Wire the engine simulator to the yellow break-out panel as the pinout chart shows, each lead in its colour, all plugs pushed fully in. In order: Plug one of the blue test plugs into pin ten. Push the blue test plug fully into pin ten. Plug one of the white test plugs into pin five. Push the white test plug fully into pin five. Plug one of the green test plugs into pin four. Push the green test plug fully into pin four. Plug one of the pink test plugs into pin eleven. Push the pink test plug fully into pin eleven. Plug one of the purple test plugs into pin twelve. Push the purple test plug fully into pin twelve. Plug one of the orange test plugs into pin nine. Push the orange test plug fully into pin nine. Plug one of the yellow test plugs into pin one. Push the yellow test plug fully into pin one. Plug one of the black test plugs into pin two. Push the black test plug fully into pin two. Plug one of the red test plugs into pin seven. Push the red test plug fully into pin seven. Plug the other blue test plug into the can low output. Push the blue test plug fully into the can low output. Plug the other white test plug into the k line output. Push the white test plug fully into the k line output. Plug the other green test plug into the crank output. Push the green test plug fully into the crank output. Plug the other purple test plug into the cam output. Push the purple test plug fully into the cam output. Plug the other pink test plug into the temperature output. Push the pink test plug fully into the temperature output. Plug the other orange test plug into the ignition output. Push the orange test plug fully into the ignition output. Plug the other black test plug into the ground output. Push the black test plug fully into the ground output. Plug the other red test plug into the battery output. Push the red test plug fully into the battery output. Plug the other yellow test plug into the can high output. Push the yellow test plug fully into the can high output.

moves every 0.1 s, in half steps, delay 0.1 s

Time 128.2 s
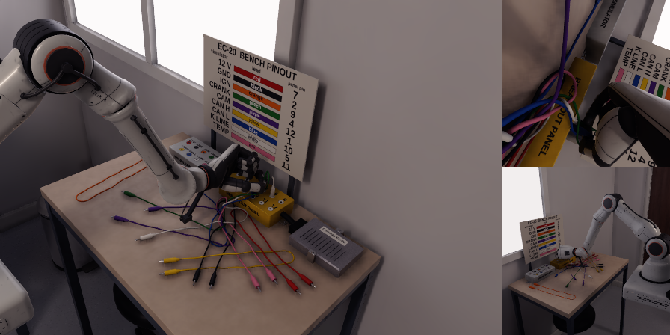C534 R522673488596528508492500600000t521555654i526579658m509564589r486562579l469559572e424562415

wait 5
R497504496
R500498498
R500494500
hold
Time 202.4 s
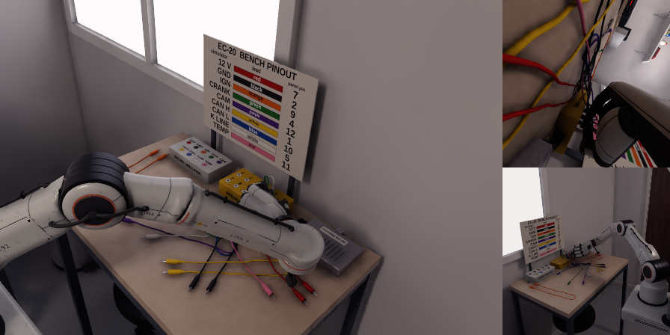C534 R525676469534528590406504534000t520555654i527579658m509565589r485562579l468560572e444606383

hold
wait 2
R498500500t507520489i504479487
R498496500t502507497i501492496
Rt500499500i501500500l500500501
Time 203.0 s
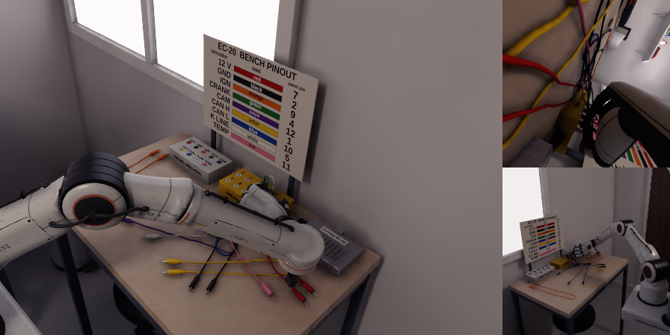C534 R525676469534528590406504534000t520555655i526579658m509565589r485562579l468560572e444606383

R498494500t500499500i501501500l500500501
R501482504489500506500t500498500i500502500l501500500
R502470508478502512500i500503500l501500500
R502464508472502516500t500495499i499506499m500499502r500499502l501499501
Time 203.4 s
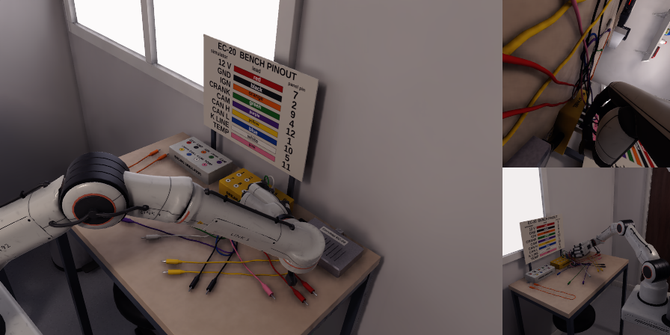C534 R525674470533534588406503534000t520552655i527581658m509565589r485562579l468560572e443604384

R501472506474502515500t503495500m500499508l501497506
R501484504483502509500t504498500i499502499m500499508r500497508l501498505
Rm500500509r500498505l501498508
Ri500499500m500500503r500498508
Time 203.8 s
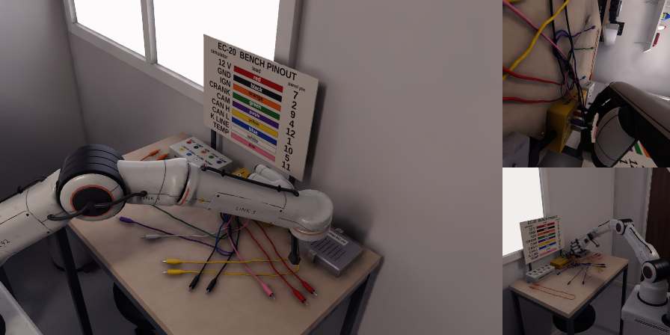C534 R525670471530550581406500535005t523548655i526585657m509563597r486559585l469557577e442603386

Rt501504500i500497500m500499507r500498508l501499506
Rt500505500i500494500
Rt500504500i500494499r500500503
Rt500503500i501494499
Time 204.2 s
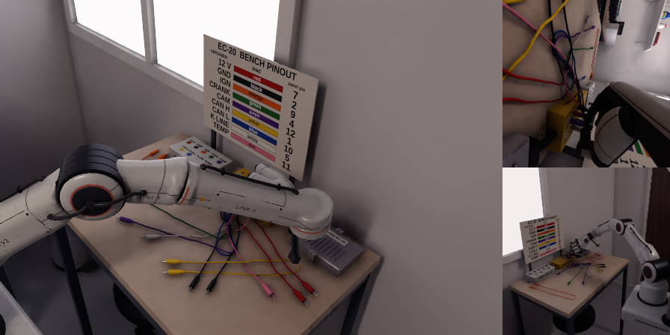C534 R525670471531550581406500535000t524552655i526581657m509562604r486557593l469556584e442603386

Rt500503500i501494500
Rt500503500
Rt501504497i501495497r500500499
Rt503516492i503485491m500500497r500501496l501500497
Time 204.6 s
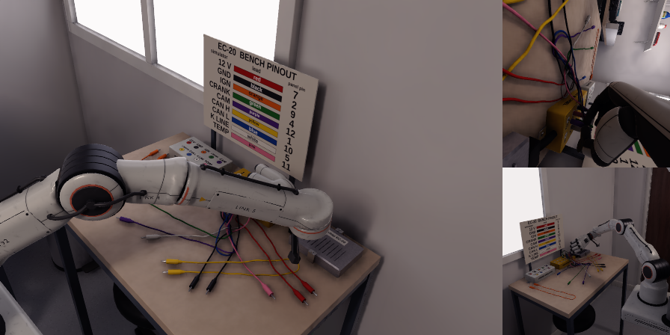C534 R525670471531550581406500535000t524554655i526577658m509562605r486557594l469556584e442603386

Rt504524486i505477485m500500495r500500496l501501496
Rt504526485i504475483r500500496
Rm500500495r500500496l501501496
Rt504523487i505477485m500500496r500501496
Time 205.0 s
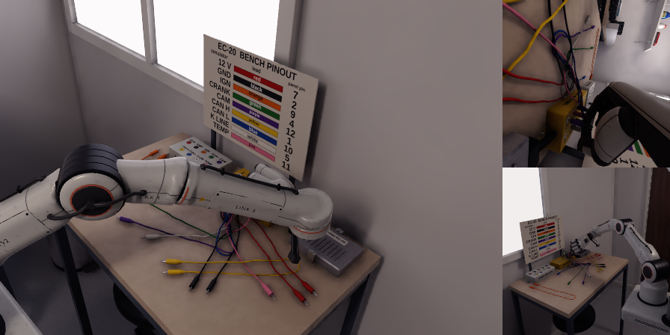C534 R525670471531549581406500535000t524556654i526576657m509562600r486557589l470556581e442603386

Rt505525485i506475483m500500496r500501496l501501497
Rt504524486i505477484m500500496r500501496l500501497
Rt503520489i504480487m500500496r500501496l500501497
R496500499t503519490i504482488m500500496r500501496l500501497
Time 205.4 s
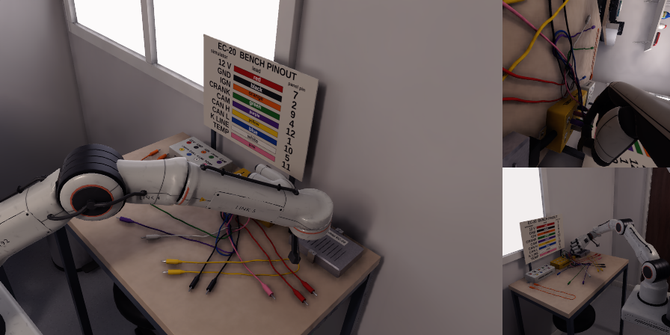C534 R526670471531549581406500535000t524556654i526576657m509562595r486558584l470558576e442603386

R496506499498498500500t503515493i503485491m500501496r499501496l500501497
R496514499t502514493i502486492m500501496r499501497l500501497
R494524499t503516491i503484490m500502498r499502498
R493532497t504519490i504481488
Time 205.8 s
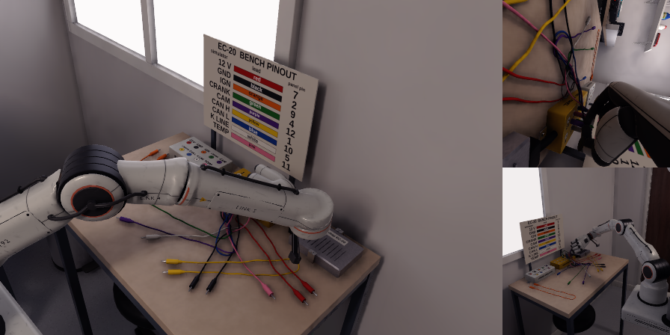C534 R525671471530550581406500535000t522556654i526576657m509563589r486559579l469559572e442604386

R495542497t505521488i504479486r500502500
R495546497t505523487i503477484
R494550499t507525485i505474482l500500501
R494554499t507525486
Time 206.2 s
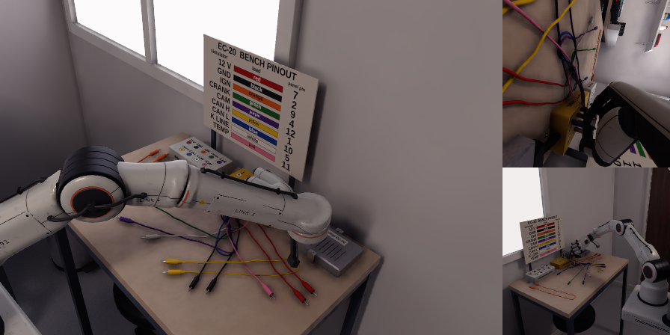C534 R525673470531549582406501535000t521556654i527577657m509564589r486561579l469560572e443604386

R494554499i506475483
Rl501500500
hold
R496552499
R496536501
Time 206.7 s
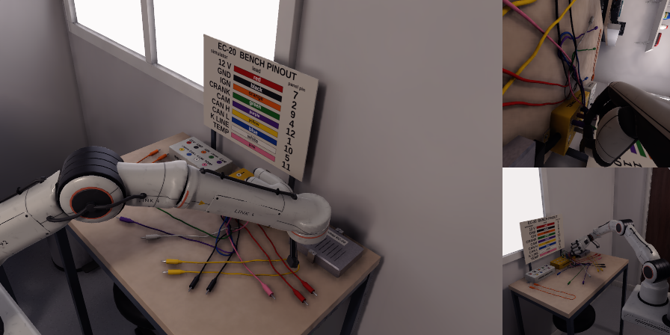C534 R525673470531549581406500535000t520557653i526577657m509564589r486561579l469560572e443605386

R496520501
R498506502
R498494502
R498492500t506518490i504482488m500500503r500499502l501499502
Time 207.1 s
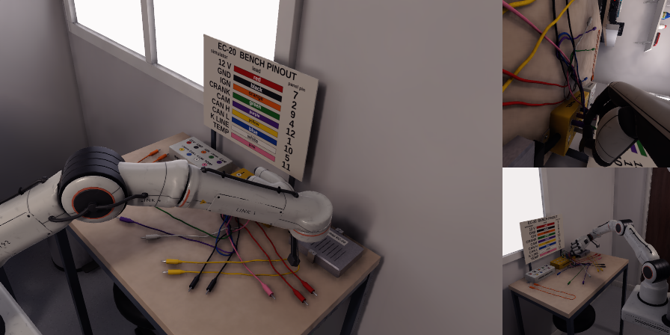C534 R525672470530551581406499535000t522556654i526576657m509564589r486561579l469560572e443605386

R498492500t504504497i501497496m500498509r500498506l501497507
Rt502493500i499508499m500496512r500495510l502496509
Rt502492501i499509500m499499511r500497510l501498509
Rt501492501i499509501m499500507
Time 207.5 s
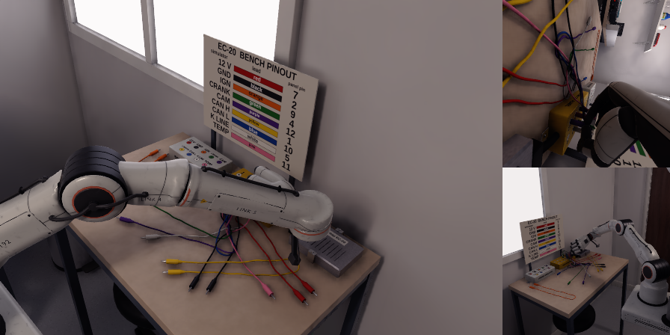C534 R525672471530550581406500534000t524553654i526580655m509561600r486557588l470556580e442604386

Rt500497501i499503501r500500503l500500503
Rm500500502r500500502
Ri500499500
Rt500501500
R498500498
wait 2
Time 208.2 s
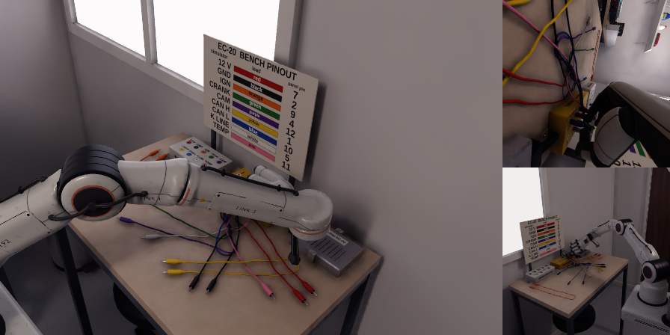C534 R525672471530550581406500534004t525548655i525586657m509561605r486557593l470555585e442604386

hold
R497494493
R493488485
R487480476503504504500
R484476470503508507500
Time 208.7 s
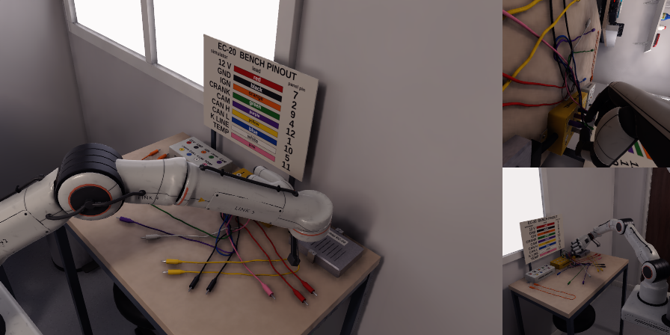C534 R524670468530550581407499536004t525548655i525586657m509561605r486557593l470555585e441601384

R483472465507514513500
R479474463512520520500
R473480477516528528500
R466486494519534533500
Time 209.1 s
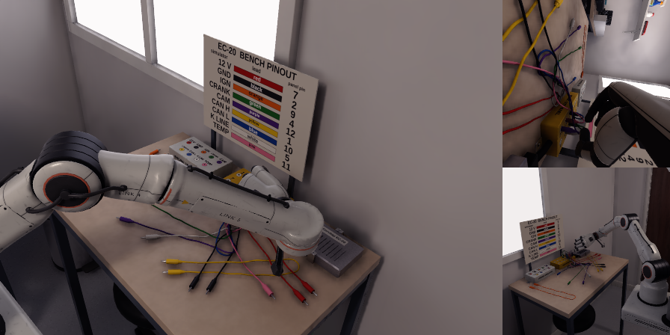C534 R521665461535549580413486547004t525548655i525586657m509561605r486557593l470555585e437594380

R458494514521536537500
R451500530521538537500
R445504541521538535500
R442506546521538535500
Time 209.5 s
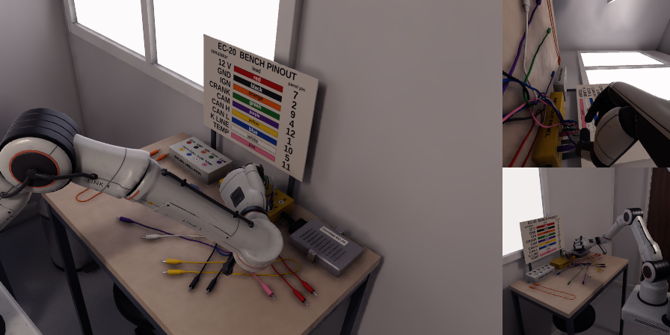C534 R511665466545548575441453565004t525548655i525586657m509561605r486557593l470555585e426582380

R442508548521538537500
R442508548521536537500
R442506548521536535500
R442506550521538535500
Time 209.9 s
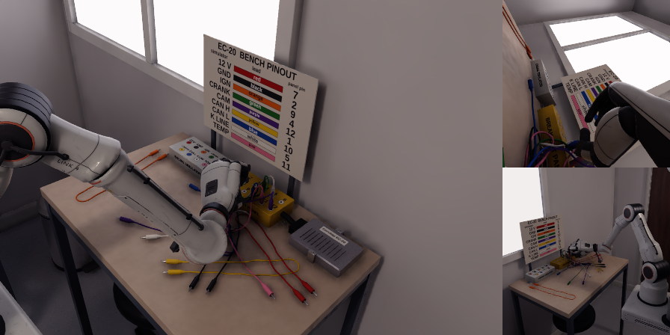C534 R499667476552551569478430568004t525548655i525586657m509561605r486557593l470555585e415576385

R442506550521538535500
R444506547521538535500
R444506549521540535500
R444504549521540535500
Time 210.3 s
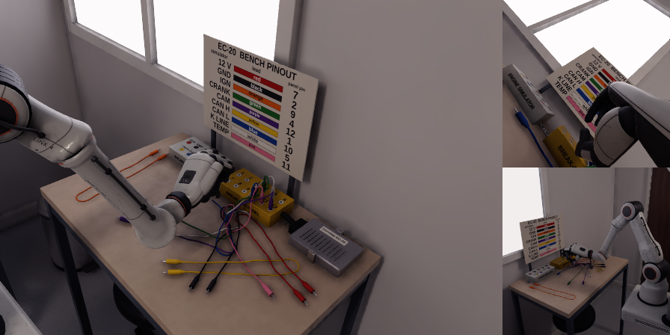C534 R488669485555556562513421559004t525548655i525586657m509561605r486557593l470555585e407572391

R444504549521538535500
R445504551521538535500
R447504551519538533500
R445502553521540533500
